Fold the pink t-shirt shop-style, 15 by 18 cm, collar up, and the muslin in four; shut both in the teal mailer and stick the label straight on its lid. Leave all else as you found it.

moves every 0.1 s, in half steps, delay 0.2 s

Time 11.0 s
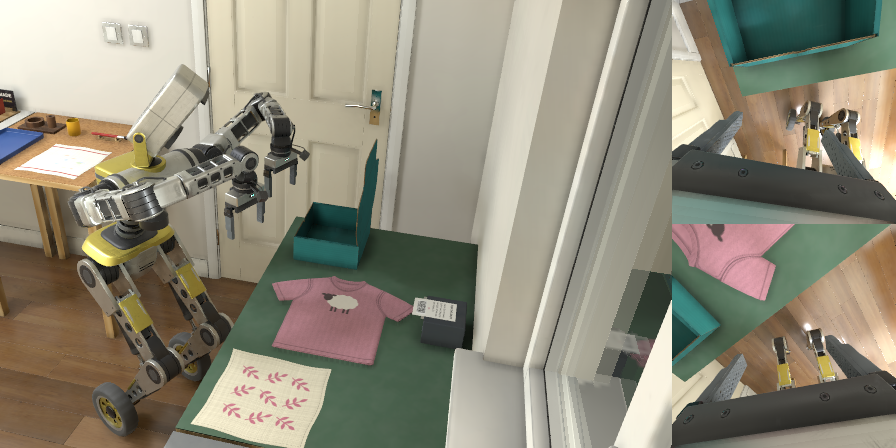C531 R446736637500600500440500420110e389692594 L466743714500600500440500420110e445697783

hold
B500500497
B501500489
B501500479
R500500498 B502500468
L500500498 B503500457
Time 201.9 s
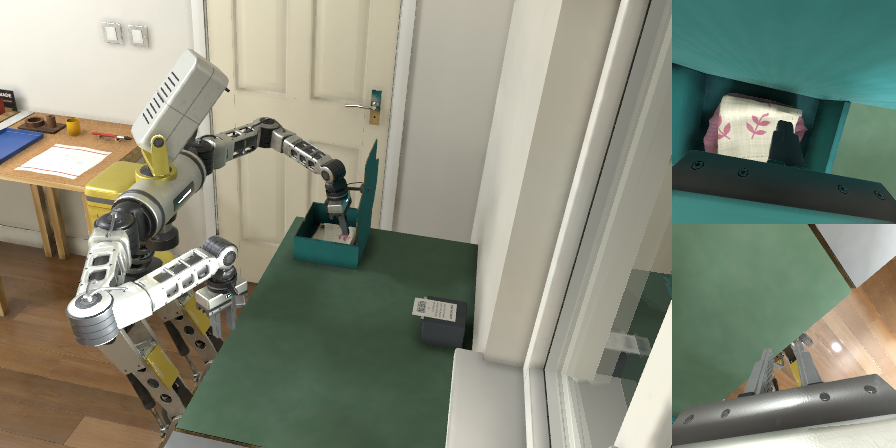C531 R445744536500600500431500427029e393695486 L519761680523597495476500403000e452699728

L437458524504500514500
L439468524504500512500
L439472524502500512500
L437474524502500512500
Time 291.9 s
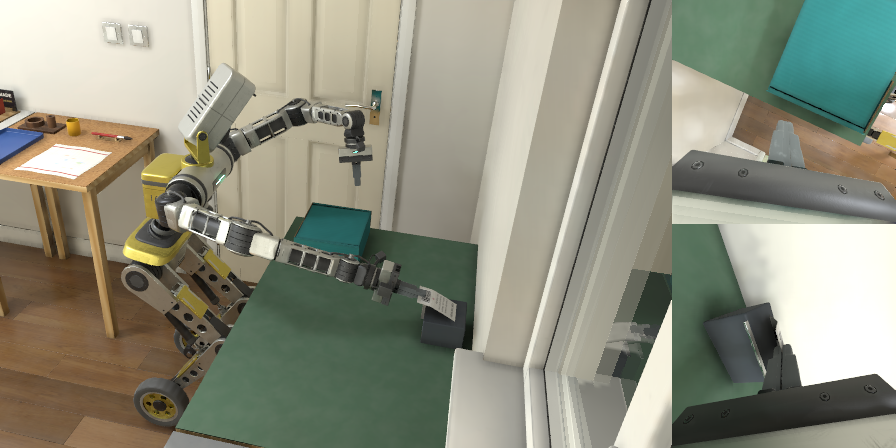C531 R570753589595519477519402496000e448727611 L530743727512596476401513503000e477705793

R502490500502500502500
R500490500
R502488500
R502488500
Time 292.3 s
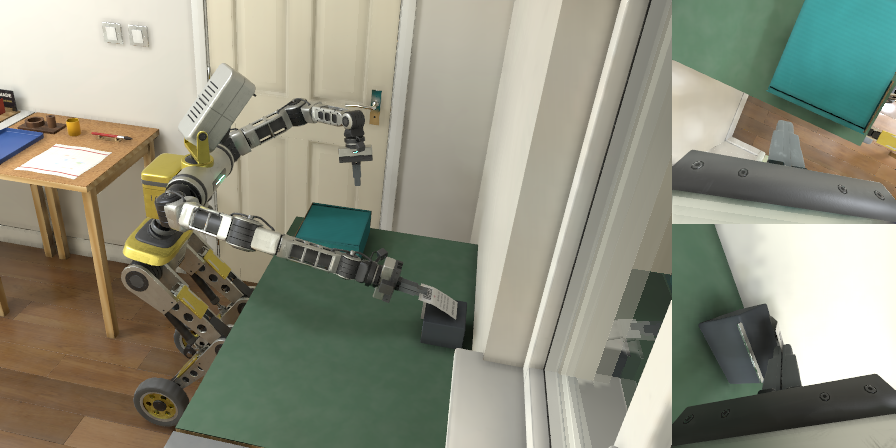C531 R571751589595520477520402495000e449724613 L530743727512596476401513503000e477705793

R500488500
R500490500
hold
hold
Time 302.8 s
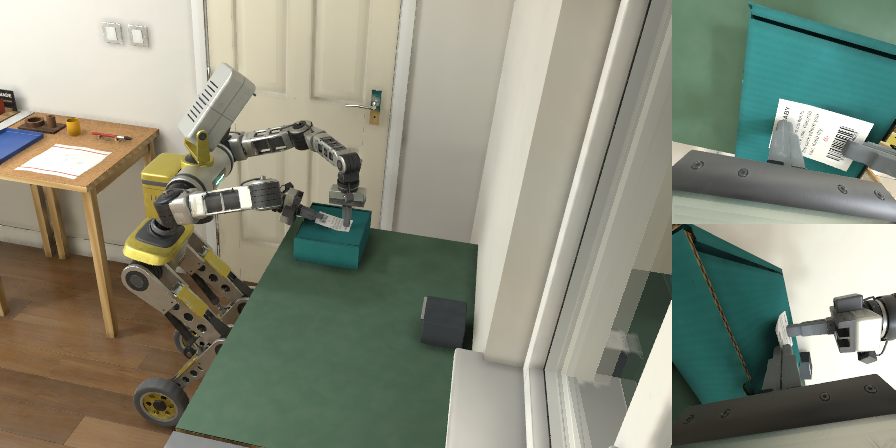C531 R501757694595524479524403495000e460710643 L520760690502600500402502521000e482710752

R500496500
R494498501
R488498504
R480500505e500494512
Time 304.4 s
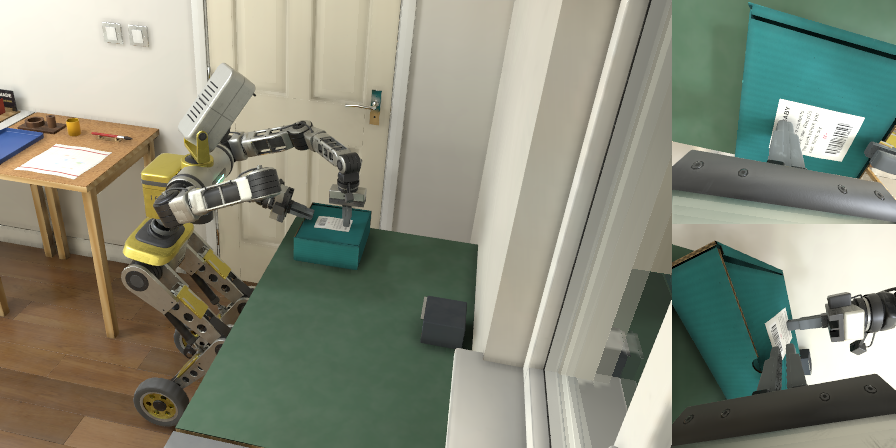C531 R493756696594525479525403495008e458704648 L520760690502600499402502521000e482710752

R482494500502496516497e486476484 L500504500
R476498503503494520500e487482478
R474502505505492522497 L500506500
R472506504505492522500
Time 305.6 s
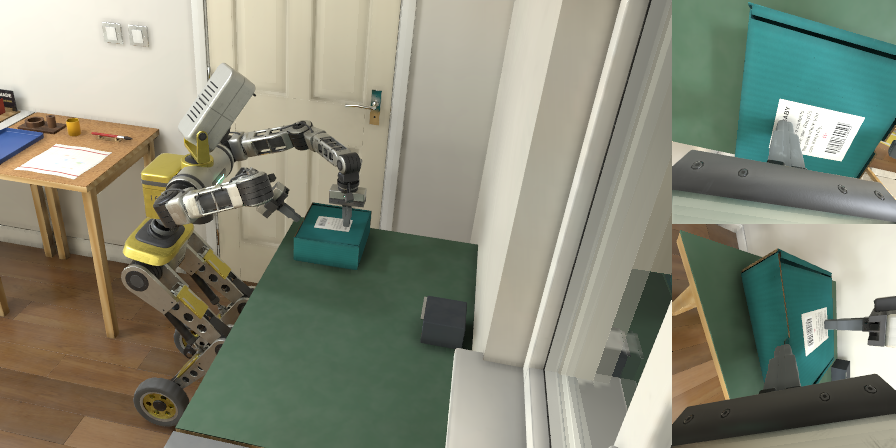C531 R482762697579562495562421496000e454702635 L520760690502600499402502521000e482710752

R506516497500500502500
R504508499500500502500
hold
hold
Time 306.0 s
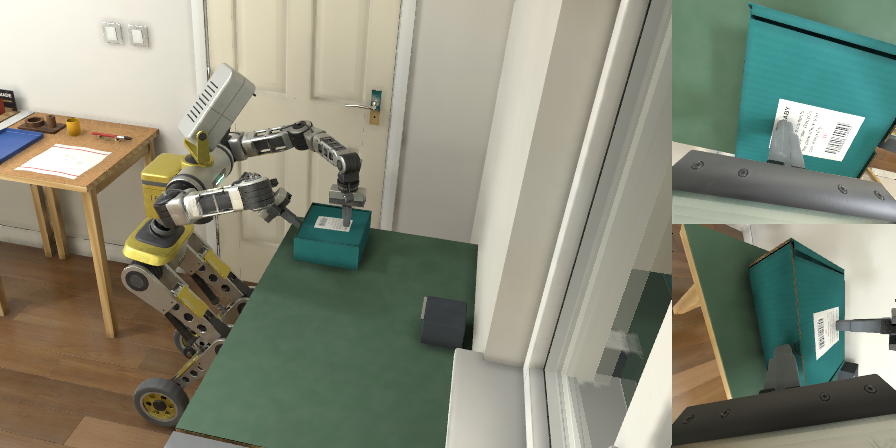C531 R483766697577564496564423496000e455705634 L520760690502600499402502521000e482710752

hold
L498504500
L494506503
L490506503
L484506504
L480506503
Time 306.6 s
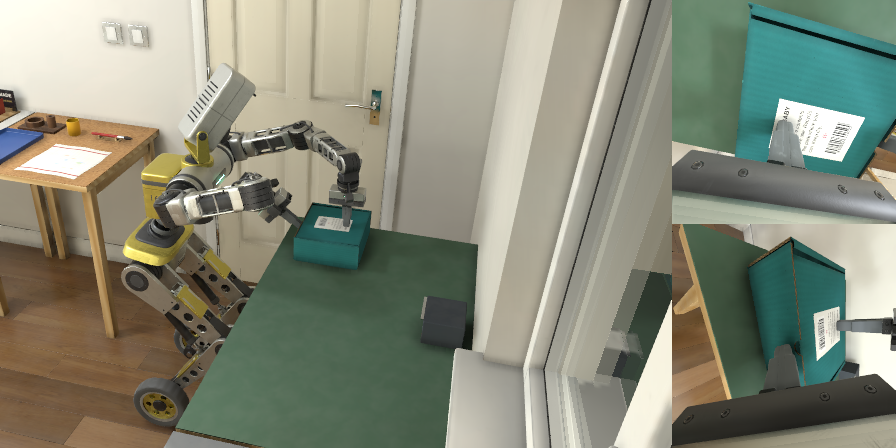C531 R483766697577564496564423495000e455705634 L520760690502600499402502521000e482710753

L478506503
L476506505
L476506505
L476506505
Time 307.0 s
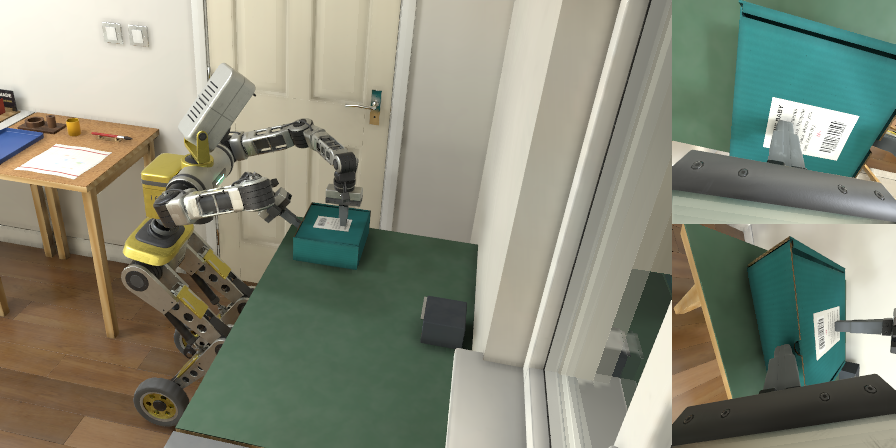C531 R483766697576564496564423496000e455705634 L517760691503600499402503521000e483709755

L478506505
L476506503
R502500500 L476506503
L476506505
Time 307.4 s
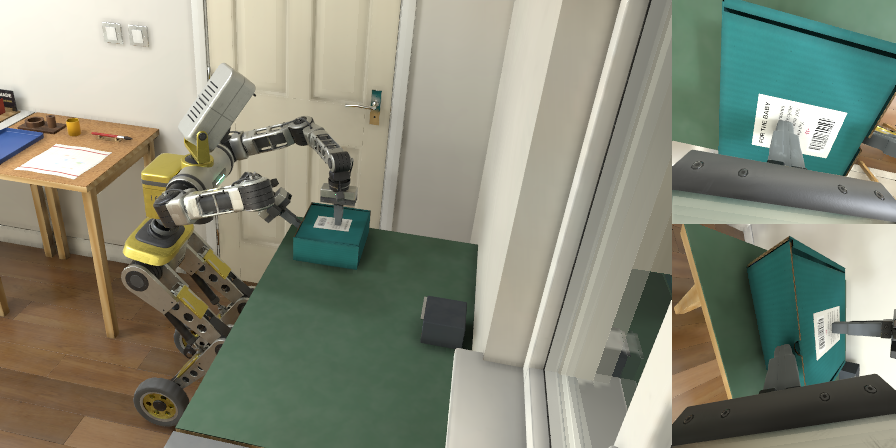C531 R483766697576564496564423496000e455705634 L513761692503600499402503521000e483708758

L476506505
L476508505
L476508505
L476508505
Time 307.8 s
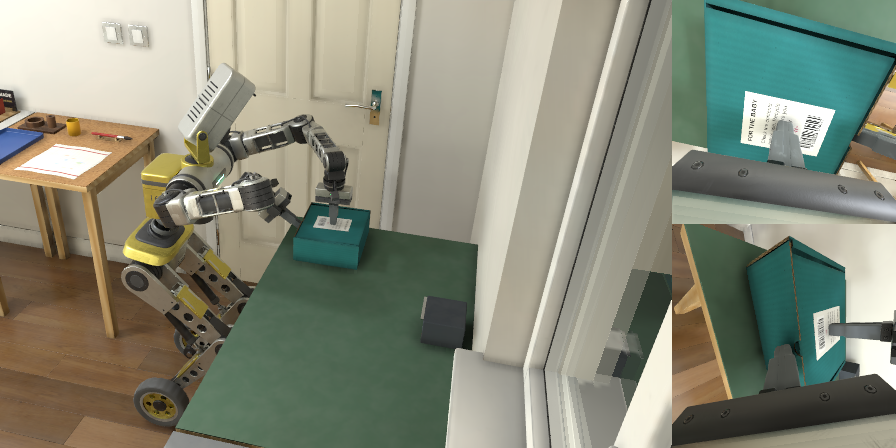C531 R483766697576564496564423495000e455705634 L509761693503600499402503521000e483707761

L476506505
L474506505
L476506505
L476506503
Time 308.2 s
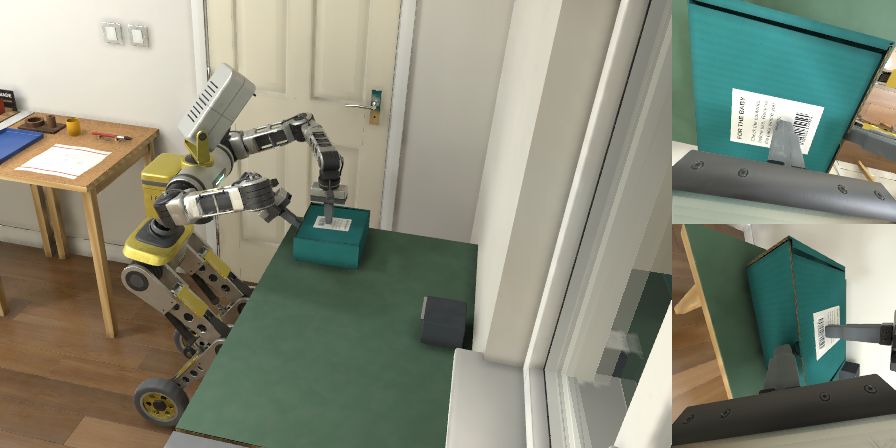C531 R483766697576564496564423495000e455705634 L505761694503600499402503521000e483707763

L476508503
R502500500 L478508503
L480508505
L484506504
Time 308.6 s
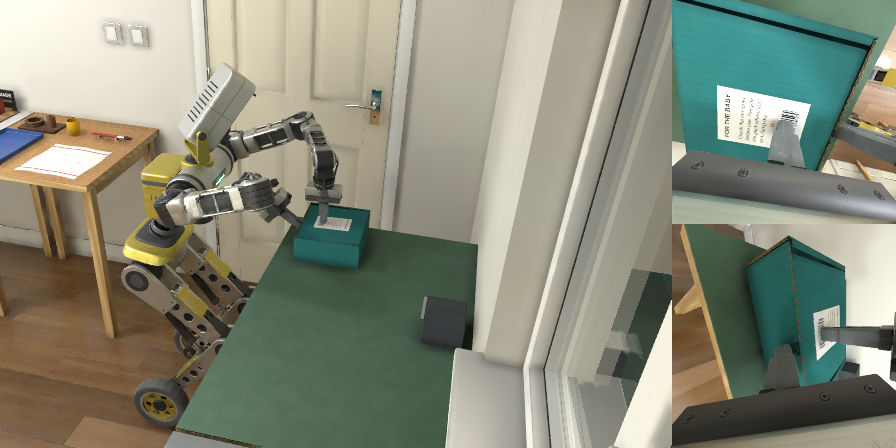C531 R483766697576564496564423495000e455705634 L501761694503600499402503521000e483706765

L486506504
hold
L494506501
hold
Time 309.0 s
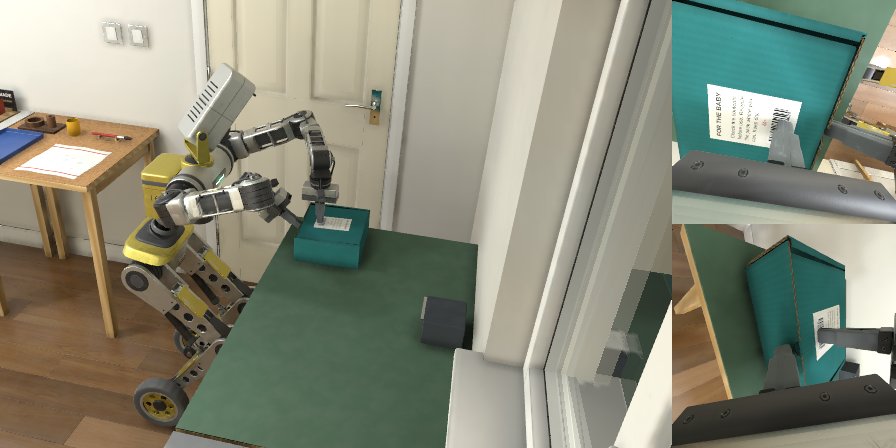C531 R483766697576564496564423495000e455705634 L499761695503600499402503521000e482706766

hold
L498498498
L497494496500502502500
L503490494500502502500
L509488493
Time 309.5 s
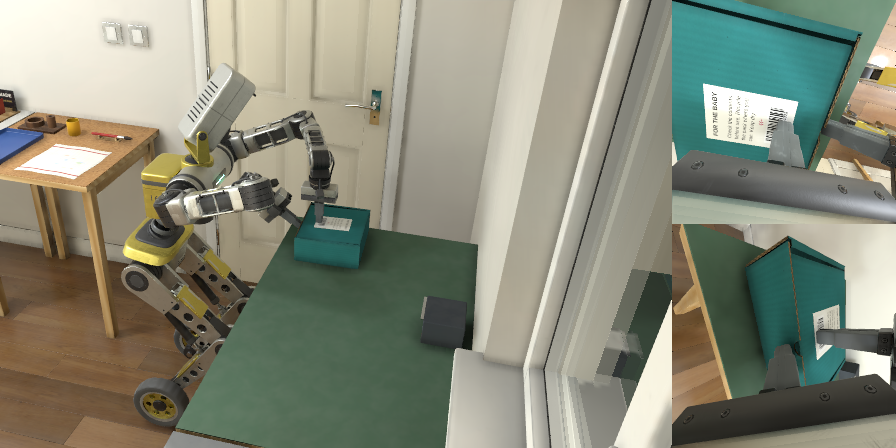C531 R483766697577564496564423495000e455705634 L498761695502600500402502522000e482706766

L519488489
L527488488
L534492485
L538496485
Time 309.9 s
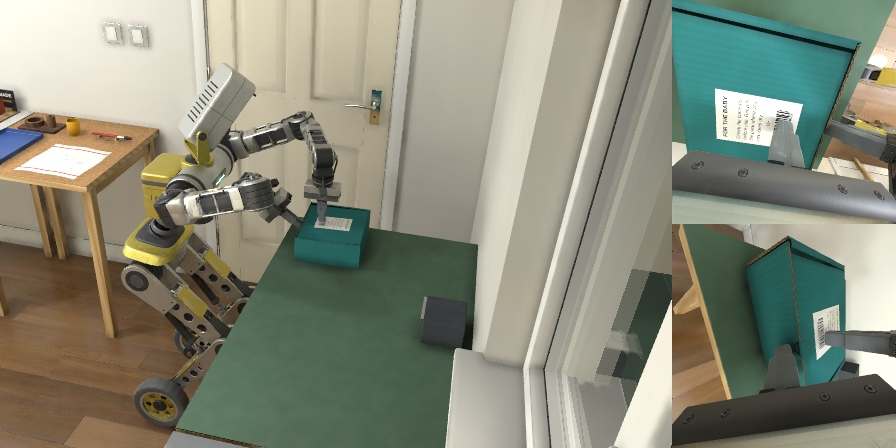C531 R483766697577564496564423495000e455705634 L501758693501600500403501522000e482706764

L536498483
L534500483
L536502483
L536504481
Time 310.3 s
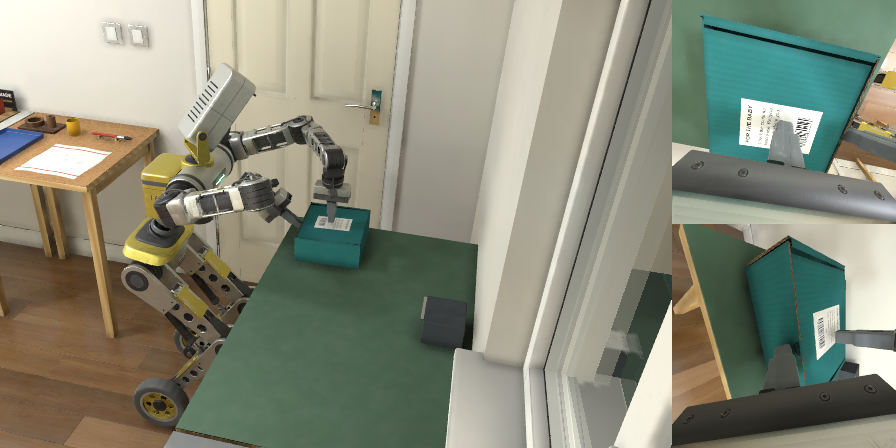C531 R483766697577564496564423496000e455705634 L509757690501600500403501522000e482707758

L534506481
L532508484
L525510489
L515510494
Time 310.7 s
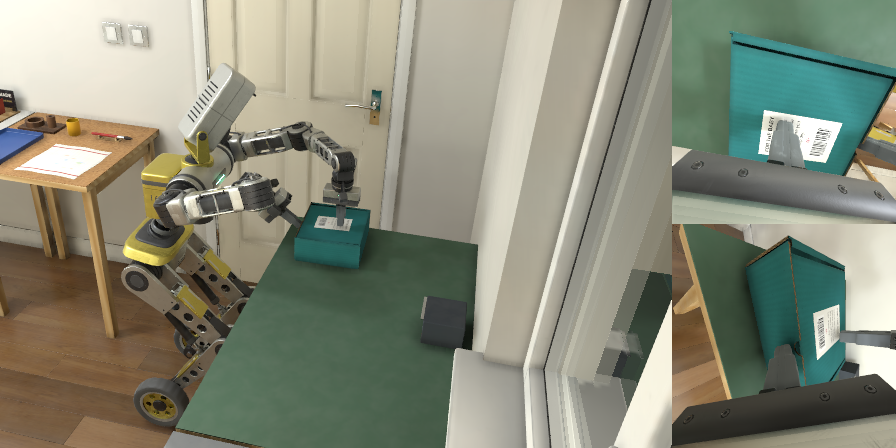C531 R483766697577564496564423496000e455705634 L516758686501600500403501522000e482710750

L510510497
L506512499
hold
L500506500
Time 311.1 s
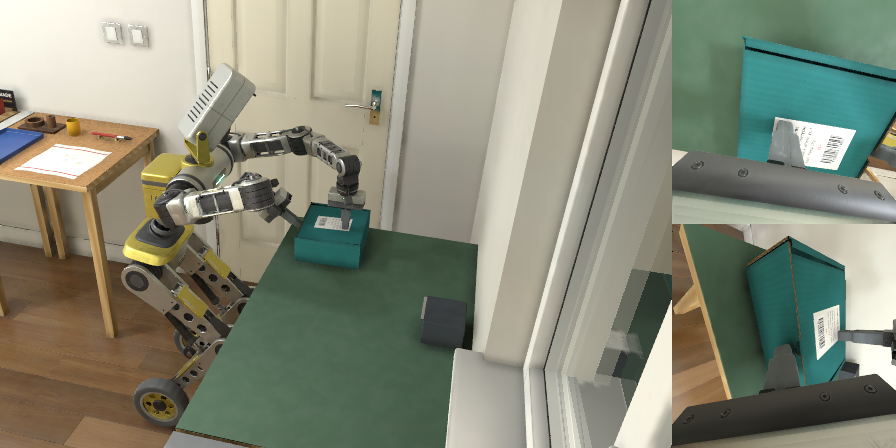C531 R483766697577564496564423496000e455705634 L519760685501600500403501522000e482712746

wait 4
L500504500
hold
L498504500
L496506501
L490506501
L484506502
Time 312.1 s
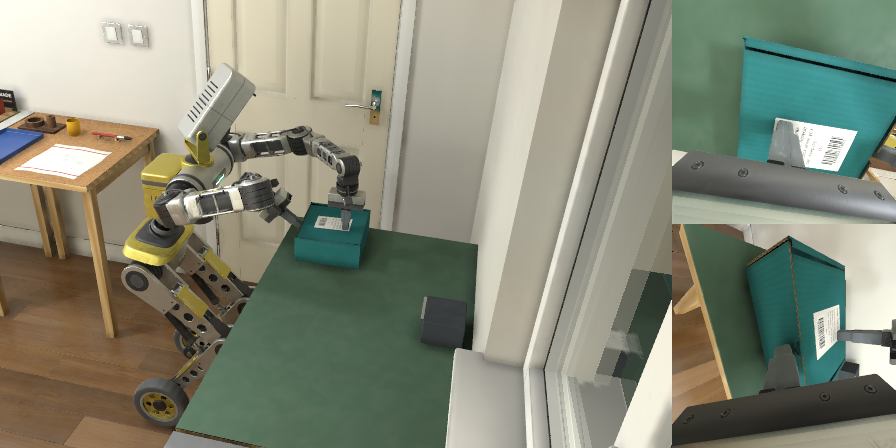C531 R483766697577564496564423496000e455705634 L519760685502600500403502522000e482712746

L478506503
L476506503
L474506503
L473506506
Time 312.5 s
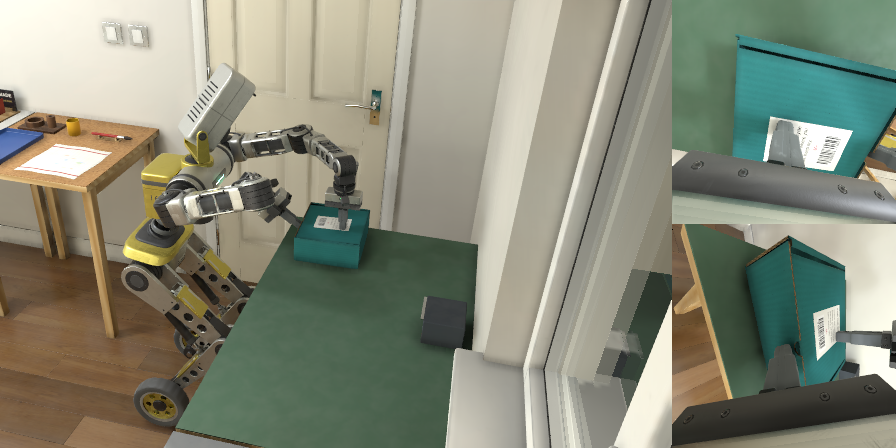C531 R483766697577564496564423496000e455705634 L516760685502600500403502522000e482712749

L473506506
L474506505
L472506504
L472508504
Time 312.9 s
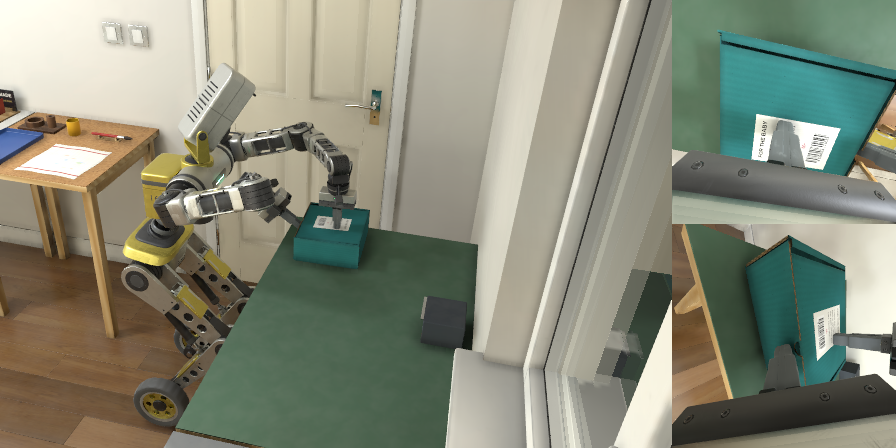C531 R483766697576564496564423496000e455705634 L512761686502600500403502522000e483711752

L472508504
L472506504
L470506504
L473506506
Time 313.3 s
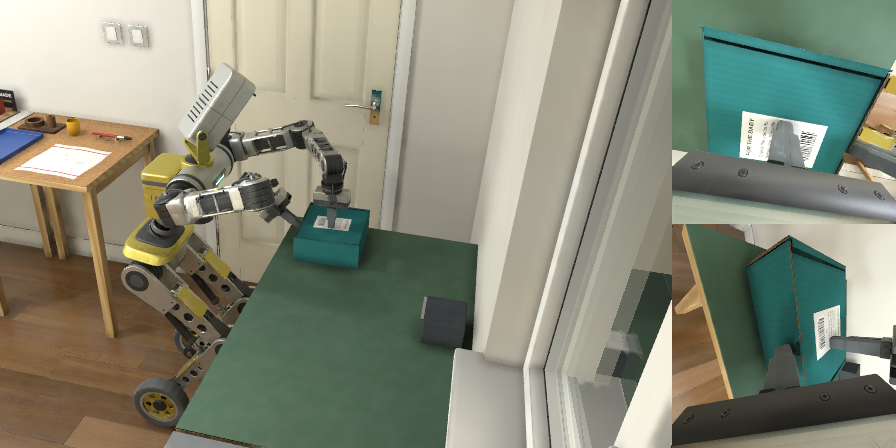C531 R483766697576564496564424496000e455705634 L507761687502600500403502522000e483710755

L474506505
L474506505
L472506504
L472506504
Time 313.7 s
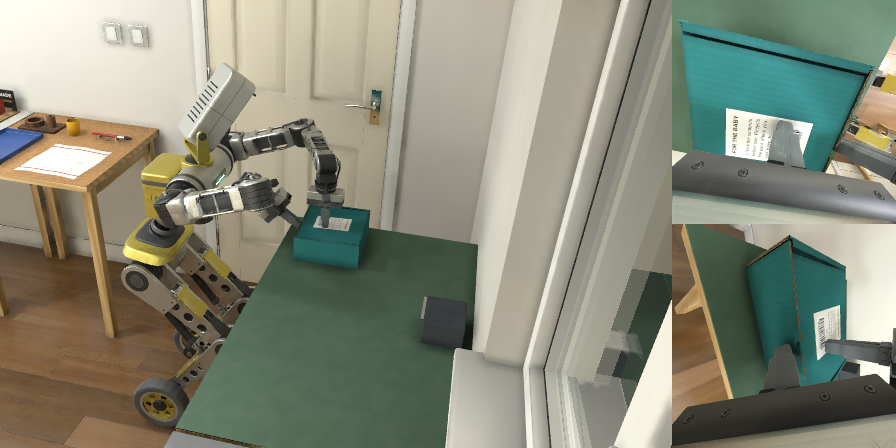C531 R483766697576564496564424495000e455705634 L503761688502600500403502522000e483710757

L474506505
L476508505
L480508505
L482508502
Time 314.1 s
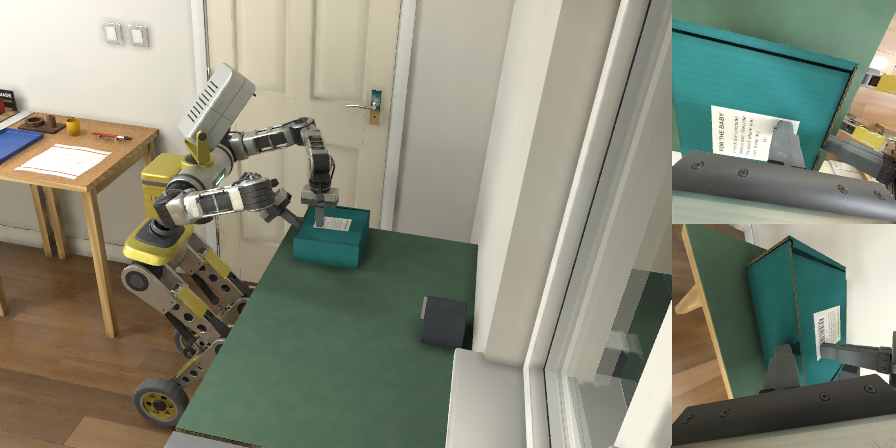C531 R483766697576564496564424495000e455705634 L498761688502600499403502522000e483709759

L486508502
hold
hold
hold
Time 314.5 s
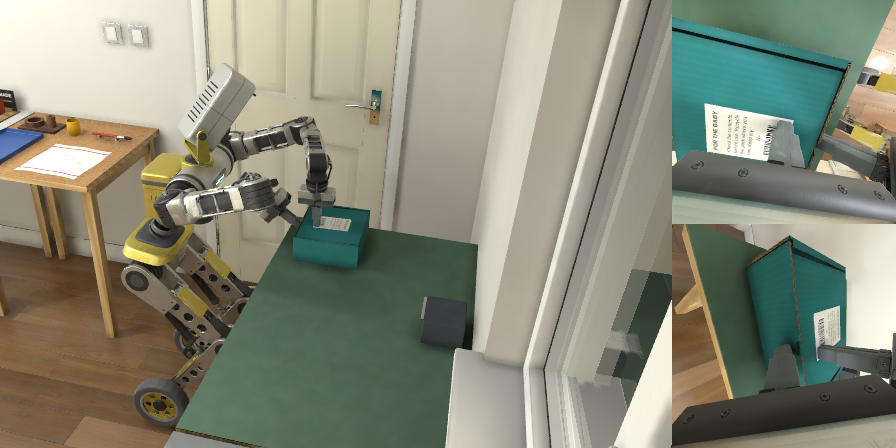C531 R483766697576564496564424496000e455705634 L496761689502600499403503522000e483709760

L494500501
R502498500 L496494503
R500498502498500498500 L504488503
R499500506498498500500 L513484506
R499500510 L523486509
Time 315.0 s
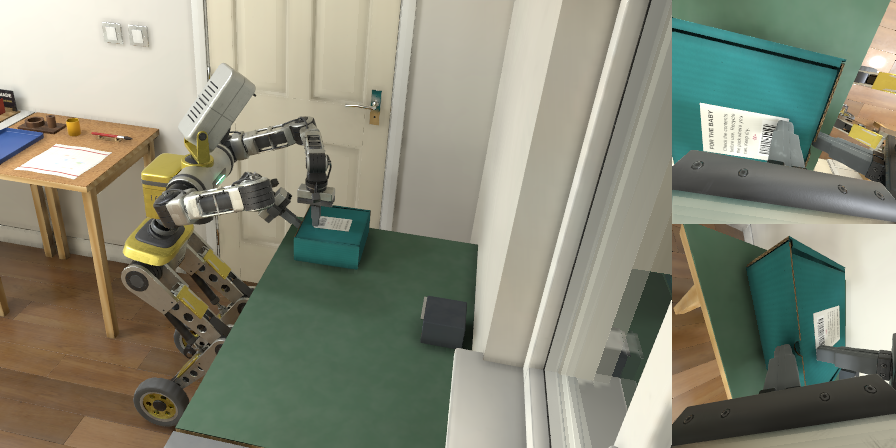C531 R483766697577564496564423496000e455705634 L496760689501600500403501522000e483709760

R500500514500496500500 L534488510
R500500518 L540492513
R503502520500496500500 L542494513
R502500518 L542496515
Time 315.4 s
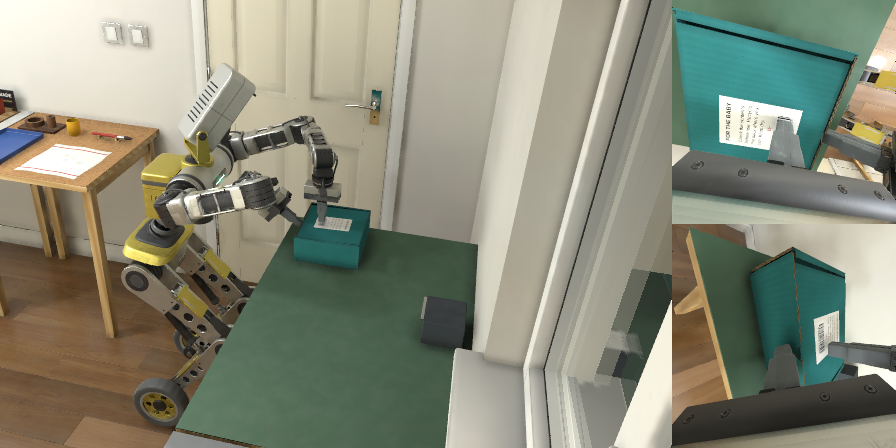C531 R483766700577564497564423498000e455705635 L501757691501600500403501522000e483709761

R504500516500498500500 L542500515
R504500516500496500500 L543502517
R504500518 L543504517
R504500516500498500500 L542506515e500502498
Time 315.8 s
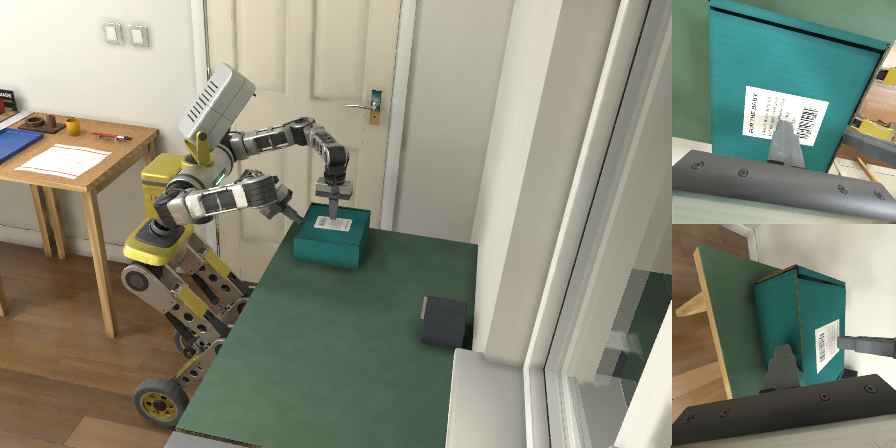C531 R484766703577564498564423499000e457705639 L510757694501600500403501522000e484710761

R504500514500498500500 L538508515
R506500511500496500500 L529508508
R505500509 L521512503
L512512500
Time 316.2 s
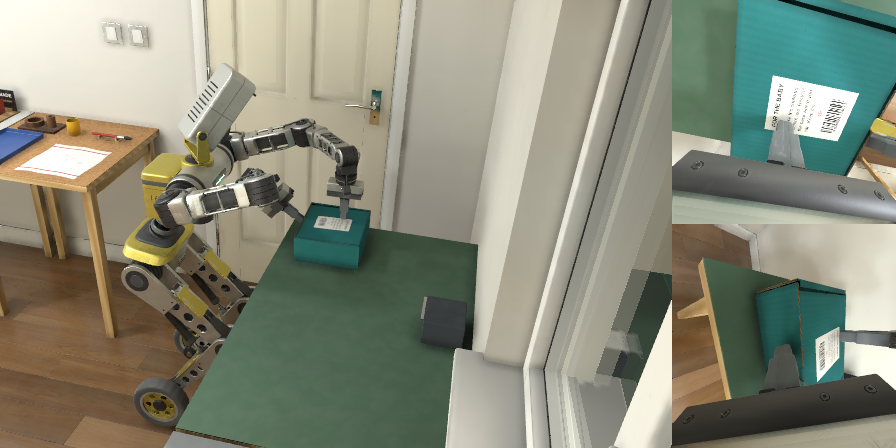C531 R484766707577564500564423500000e457705641 L519758697501600500403501522000e484711761

R504500501 L506512501
L500508500
L500504500
hold
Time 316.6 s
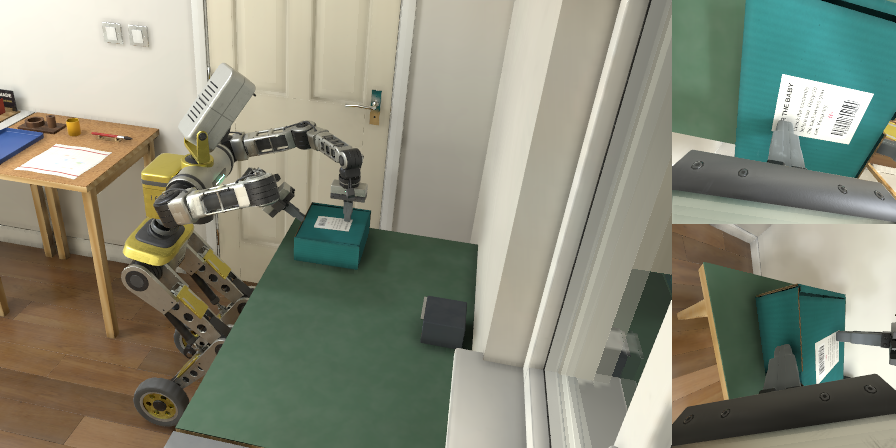C531 R485766708577564500564423501000e458706641 L521760698501600500403501522000e484713760

hold
hold
L500504500
L500506500
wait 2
L500508500
L498508500
L496508501
L490508501
L484508502
L480506503
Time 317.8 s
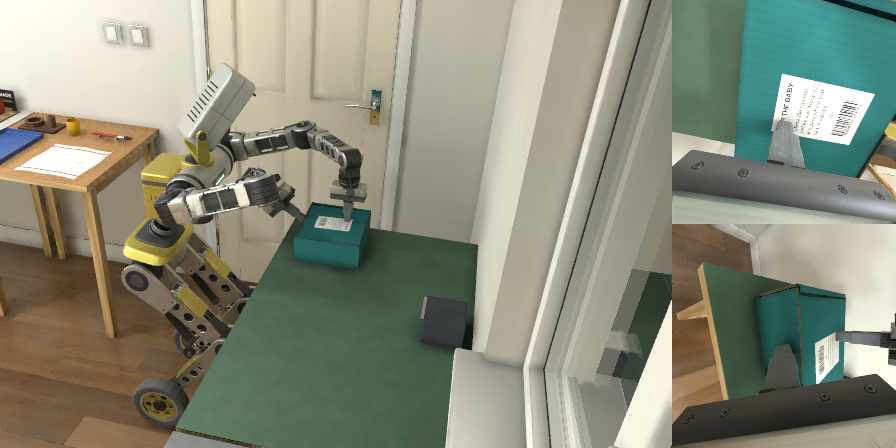C531 R485766708577564501564423501000e458706641 L521760698502600500403502522000e484713760

L476506503
L474506503
L473508506
L474508505
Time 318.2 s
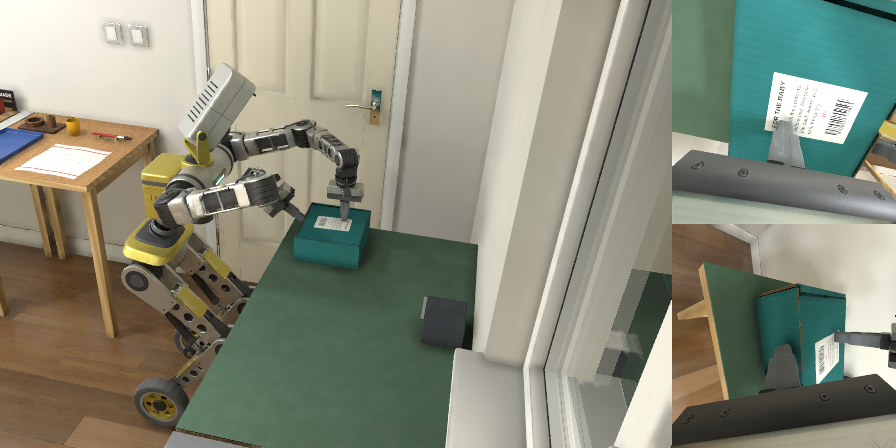C531 R485766708577564500564423501000e458706641 L518760698502600500403502522000e485713763

L474508503
L472508504
L470508504
L473508506
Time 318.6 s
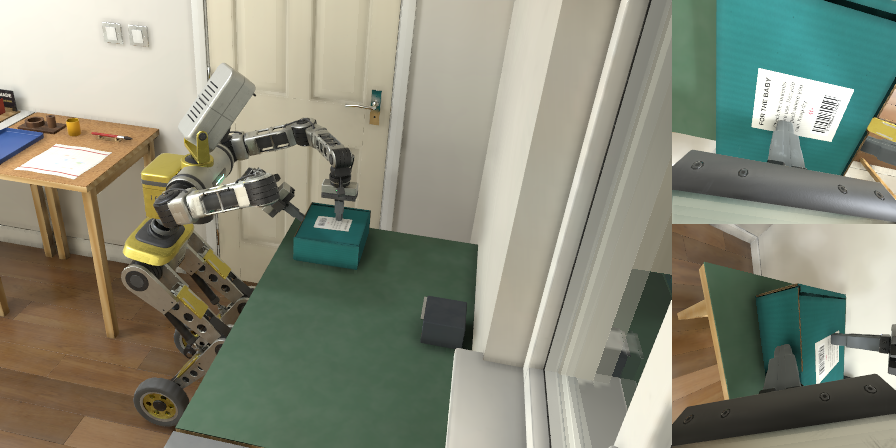C531 R485766708577564500564423501000e458706641 L514761699502600499402502522000e485712766

L473506506
L473506506
L472506504
L474506503
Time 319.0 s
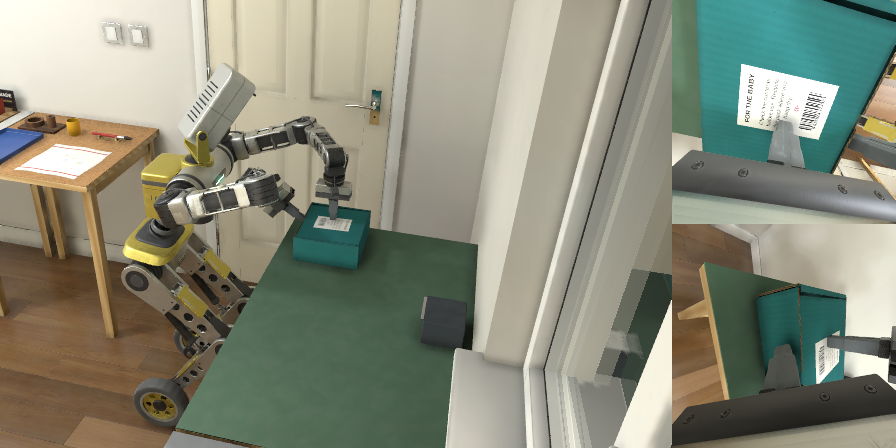C531 R485766708576564500564424501000e458706641 L509761700502600499403502522000e484712768

L474506505
L473506506
L473506506
L474506503
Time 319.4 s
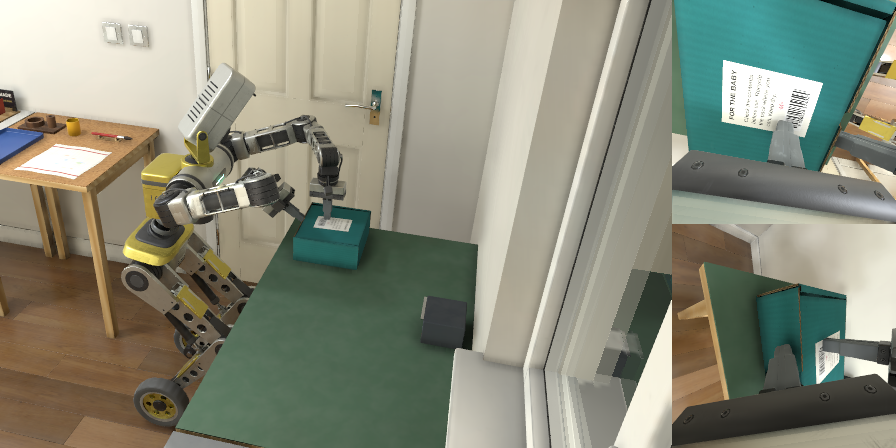C531 R485766708576564500564424501000e458706641 L504761701502600499403502522000e484712771

L476504503
L478506505
L484506504
L488506504
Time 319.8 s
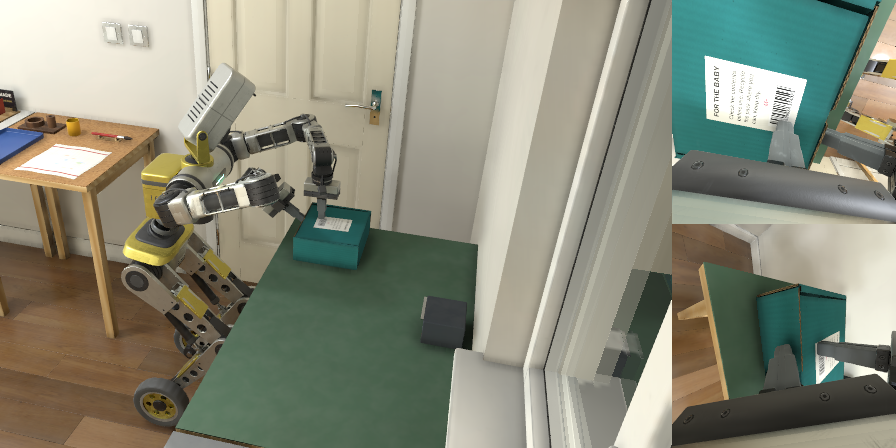C531 R485766708577564500564423501000e458706641 L499761702502600500403502522000e484711773

L492504501
hold
hold
R496496499 L496494501
